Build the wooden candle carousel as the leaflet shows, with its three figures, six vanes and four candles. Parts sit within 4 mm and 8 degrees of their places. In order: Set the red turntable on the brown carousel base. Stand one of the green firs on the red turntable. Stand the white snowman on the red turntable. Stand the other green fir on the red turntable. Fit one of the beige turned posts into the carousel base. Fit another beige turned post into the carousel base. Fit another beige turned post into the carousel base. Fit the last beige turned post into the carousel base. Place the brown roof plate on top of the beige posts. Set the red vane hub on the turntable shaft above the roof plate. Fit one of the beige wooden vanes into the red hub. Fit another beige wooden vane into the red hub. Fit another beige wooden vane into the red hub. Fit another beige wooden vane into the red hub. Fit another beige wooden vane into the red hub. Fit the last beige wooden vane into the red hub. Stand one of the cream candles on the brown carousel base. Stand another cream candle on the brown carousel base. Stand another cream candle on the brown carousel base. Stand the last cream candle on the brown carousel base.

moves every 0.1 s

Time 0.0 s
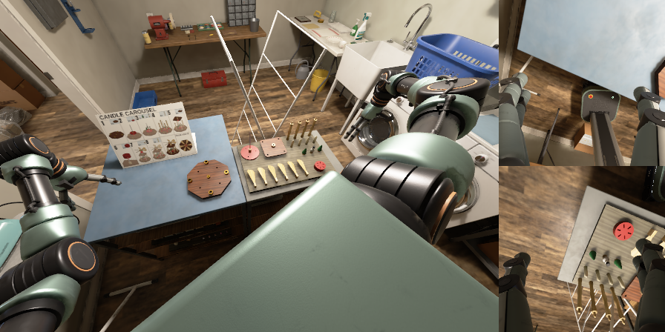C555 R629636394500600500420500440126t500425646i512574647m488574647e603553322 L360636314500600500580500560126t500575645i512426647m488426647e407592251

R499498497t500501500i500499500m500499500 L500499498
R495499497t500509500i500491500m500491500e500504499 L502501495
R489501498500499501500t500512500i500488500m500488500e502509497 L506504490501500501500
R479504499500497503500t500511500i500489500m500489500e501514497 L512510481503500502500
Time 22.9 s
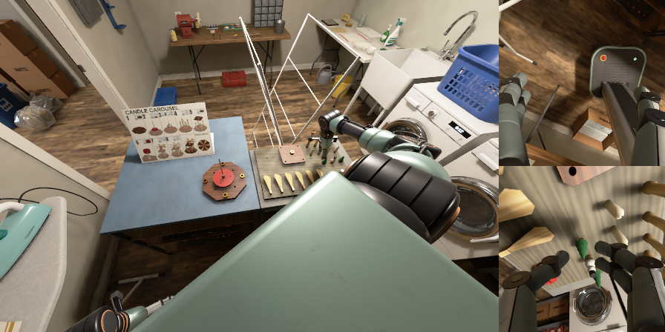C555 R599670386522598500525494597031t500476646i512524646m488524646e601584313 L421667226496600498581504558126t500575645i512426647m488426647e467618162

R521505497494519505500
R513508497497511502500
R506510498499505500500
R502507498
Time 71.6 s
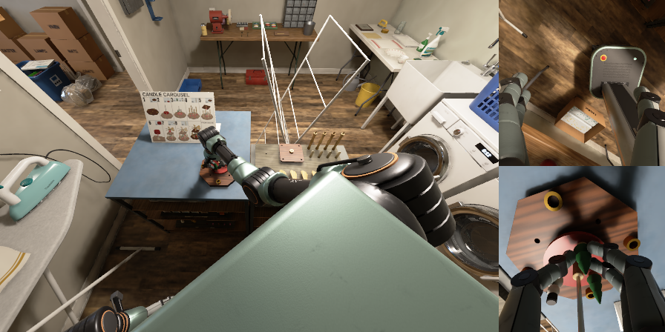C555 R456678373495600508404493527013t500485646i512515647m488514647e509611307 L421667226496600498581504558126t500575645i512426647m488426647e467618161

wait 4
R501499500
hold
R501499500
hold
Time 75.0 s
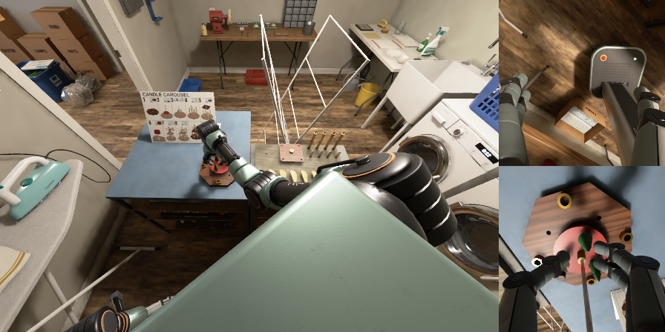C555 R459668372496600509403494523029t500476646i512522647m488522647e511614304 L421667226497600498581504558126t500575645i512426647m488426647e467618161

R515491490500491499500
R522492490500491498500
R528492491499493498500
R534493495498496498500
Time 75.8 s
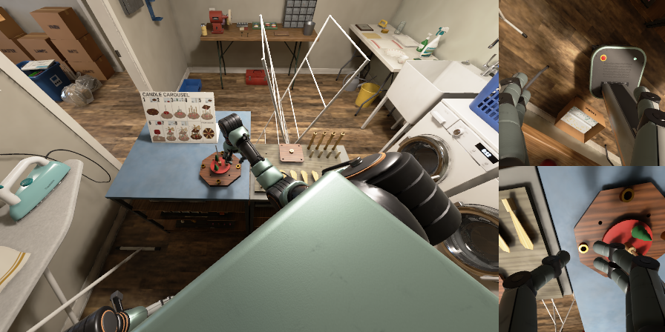C555 R486661370502600505401501515029t500476646i512522647m488522647e531620305 L421667226497600498581504558126t500575645i512426647m488426647e467618162

R550491519498512496500
R549490521499513496500
R550490522499513496500
R551490522499513496500
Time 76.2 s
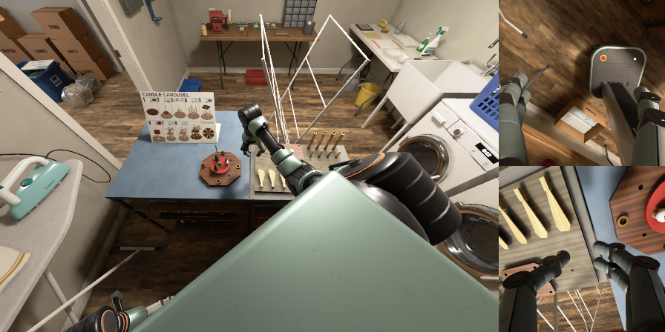C555 R508657379508600501406507533029t500476646i512522647m488522647e546616314 L421667226496600498581504558126t500575645i512426647m488426647e467618161

R550490523500513497500
R550491522501513497500
R549492521501512497500
R550491521502512497500
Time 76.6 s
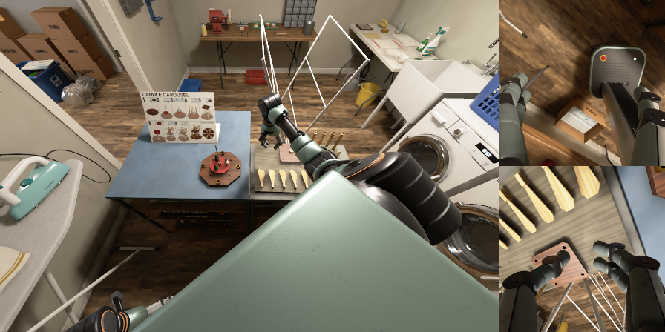C555 R530654389513599499414512550029t500476646i512522647m488522647e561608321 L421667226496600498581504558126t500575645i512426647m488426647e467618161

R549490521503513497500
R550490521503513497500
R549491521503513498500
R549491520504513498500
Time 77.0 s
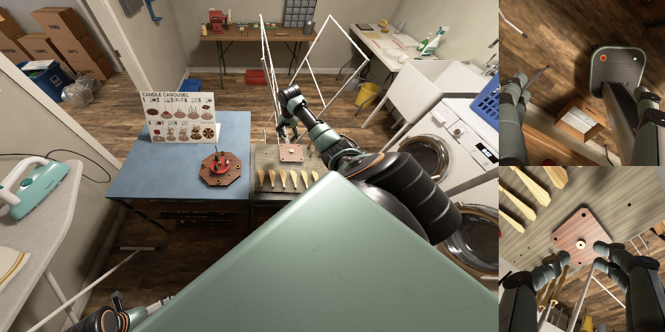C555 R551650398516599500426512566029t500476646i512522647m488522647e572600325 L421667226496600498581504558126t500575645i512426647m488426647e467618161

R550490520504513498500
R548491518505512499500
R545491518506512500500
R540493515506511500500
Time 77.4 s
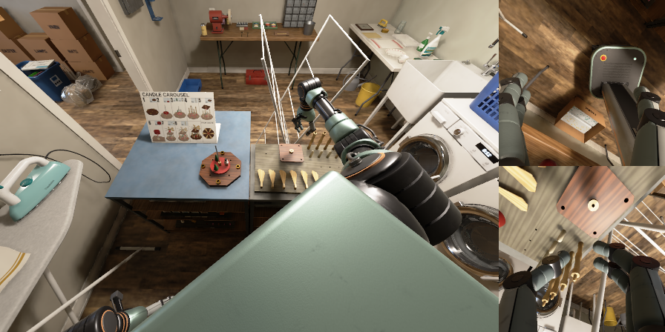C555 R572647407518598503440508580029t500476646i512522647m488522647e579591327 L421667226496600498581504558126t500575645i512426647m488426647e467618161

R535495513506510500500
R528498509505508500500
R524499508504507500500
R517503505503505501500
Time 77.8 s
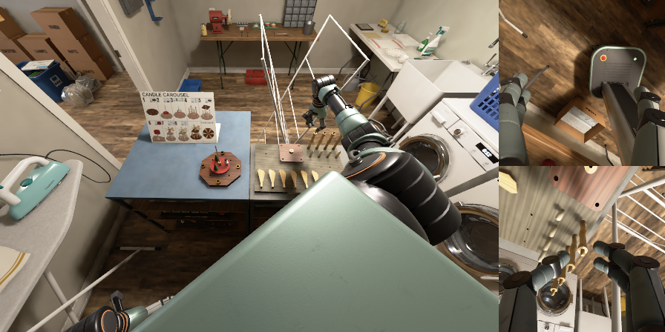C555 R585647412518598508451502587029t500476646i512522647m488522647e582587328 L421667226496600498581504558126t500575645i512426647m488426647e466618161

R512506504503504501500
R507507502502502500500
R503506500
R500503499
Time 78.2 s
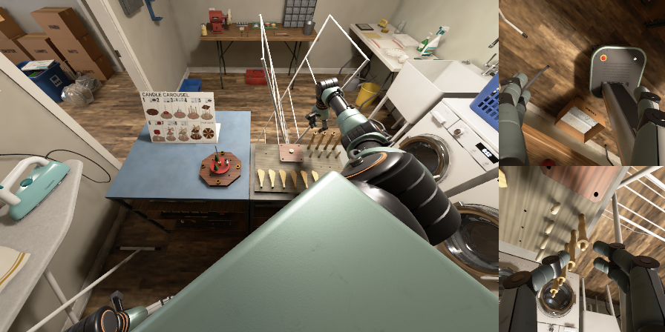C555 R589650414518598509454500589029t500476646i512522647m488522647e582587329 L421667226496600498581504558126t500575645i512426647m488426647e466618161

hold
hold
hold
R500499498
R500500498
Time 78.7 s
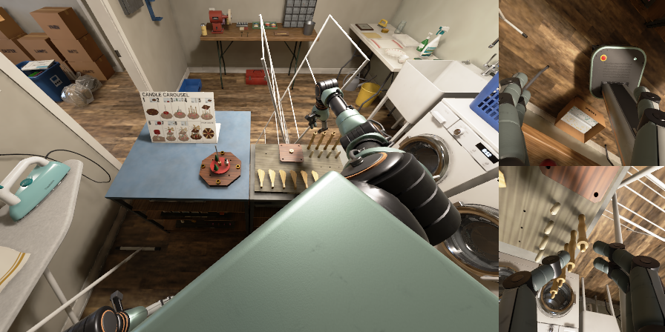C555 R589650414518598509454500589029t500476646i512522647m488522647e581587329 L421667226496600498581504558126t500575645i512426647m488426647e467618161

R500504499
R501510500
R502516500
R502519500
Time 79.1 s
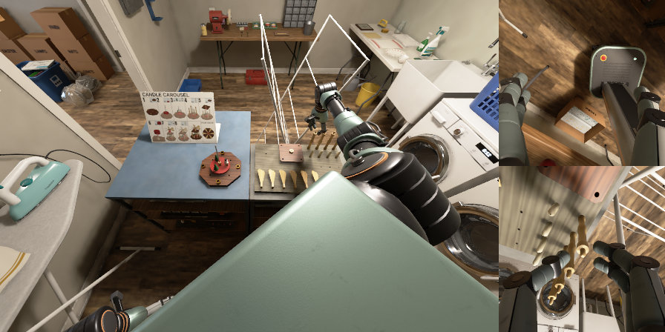C555 R590655414518598509454500589029t500476646i512522647m488522647e579588329 L421667226496600498581504558126t500575645i512426647m488426647e467618161

R502515501
R502510500
R501503499
R500500498
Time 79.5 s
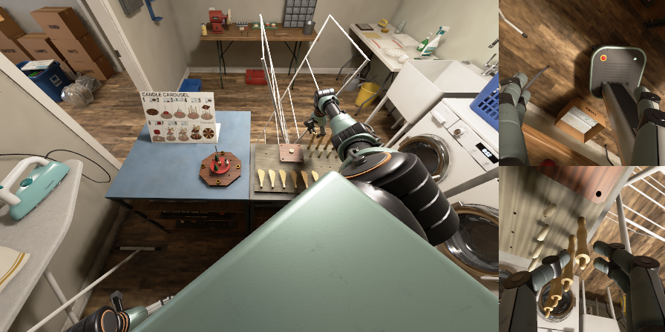C555 R591660414518598509454500589029t500476646i512522647m488522647e576589330 L421667226496600498581504558126t500575645i512426647m488426647e467618161

hold
Rt500506500i500494500m500494500
hold
Rt500506500i500494500m500494500
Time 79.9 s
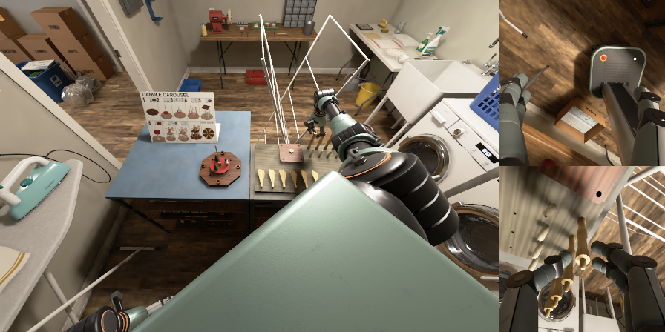C555 R591660414518598510454500589021t500480646i512518647m488518647e576589330 L421667226496600498581504558126t500575645i512426647m488426647e467618161

Rt500506500i500494500m500494500
Rt500506500i500494500m500494500
Rt500506500i500494500m500494500
Rt500501499i500497499m500498499
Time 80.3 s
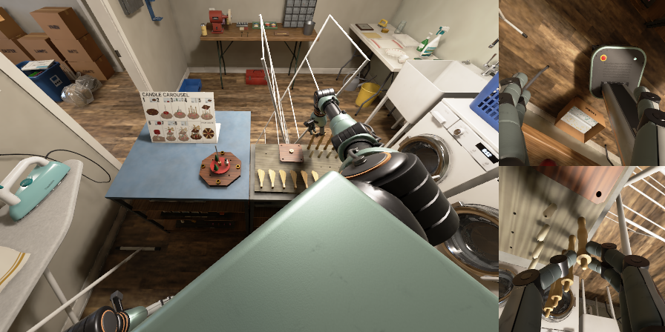C555 R590660415518598510454500589010t500486646i512513647m488513648e576589330 L421667226496600498581504558126t500575645i512426647m488426647e467618161

Rt500504498i500497498m500496498
Rt500508496i500495497m500494497
Rt500510496
Rt500509497i500495498
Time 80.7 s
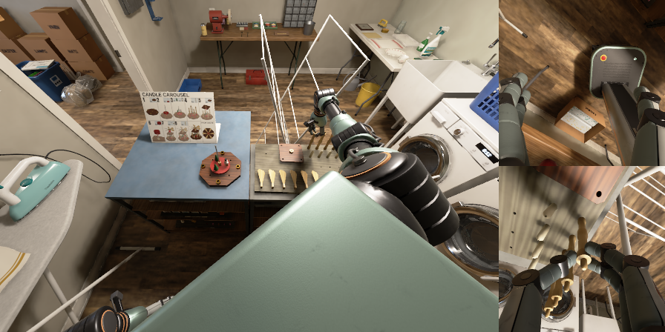C555 R591660414518598509454500589009t500486645i512512646m488512647e576589330 L421667226496600498581504558126t500575645i512426647m488426647e467618161

R500495499t500508497m500494498
R500491499i500494498
R500488498
R500487498
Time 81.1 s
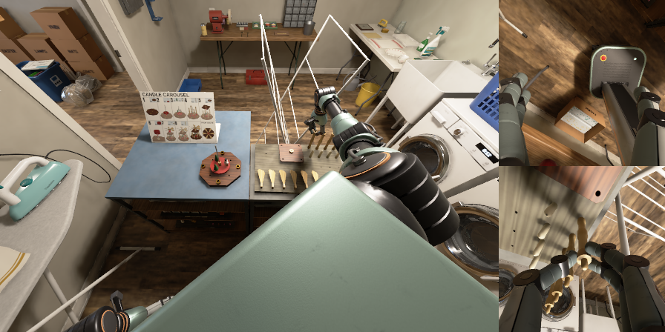C555 R590658414518598510454500589008t500487645i512512646m488512647e577589330 L421667226496600498581504558126t500575645i512426647m488426647e467618161

R500488498
R500492499
R500495499
hold
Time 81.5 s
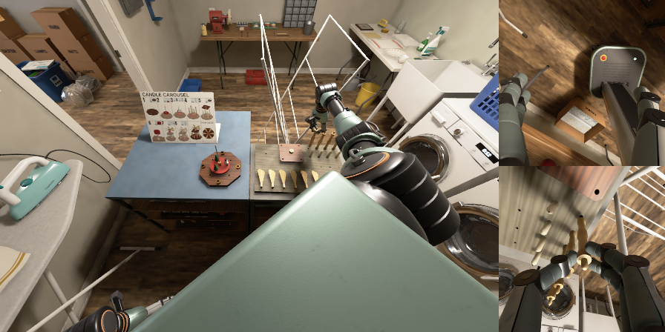C555 R591655415518598510454500589008t500487645i512512646m488512647e579588330 L421667226496600498581504558126t500575645i512426647m488426647e467618161

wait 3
R499498498
hold
R499498498
hold
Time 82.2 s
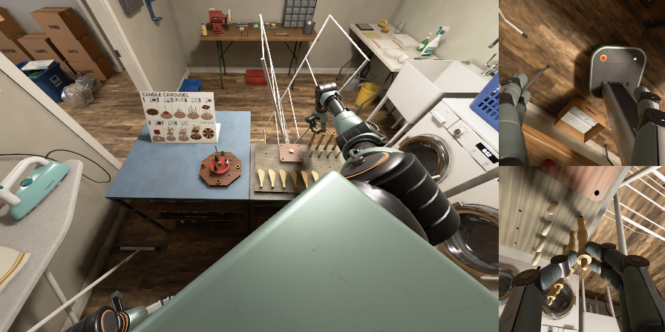C555 R590654414518598510454500589008t500487645i512512646m488512647e579588330 L421667226496600498581504558126t500575645i512426647m488426647e467618161

hold
R499492498
R496486498500498499500
R488484497499493499500
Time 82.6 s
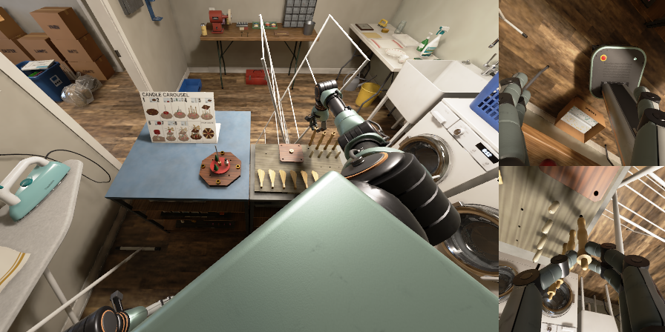C555 R589651414519598510452500588008t500487645i512512646m488512647e580588329 L421667226496600498581504558126t500575645i512426647m488426647e466618161

R477486496498488499500
R464487496498484499500
R454488496498482500500
R449490496499482500500
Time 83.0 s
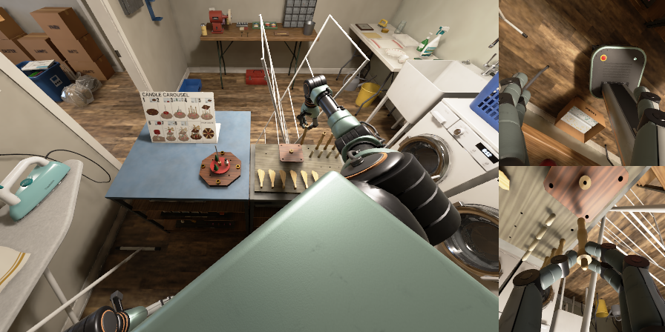C555 R573646413517598511433503574008t500487645i512512646m488512647e579590329 L421667226496600498581504558126t500575645i512426647m488426647e466618161

R446492496499482501500
R445495495499483501500
R445496495499484502500
R445498494499485502500
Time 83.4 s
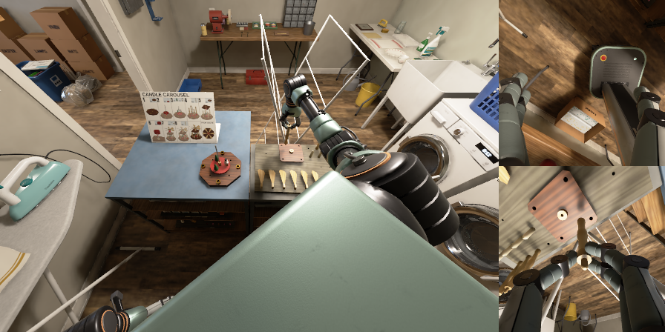C555 R549645412512598514416503555008t500487645i512512646m488512647e569596329 L421667226496600498581504558126t500575645i512426647m488426647e467618161

R445499494499484502500
R445500493499484502500
R446500492499485502500
R445500491499485501500
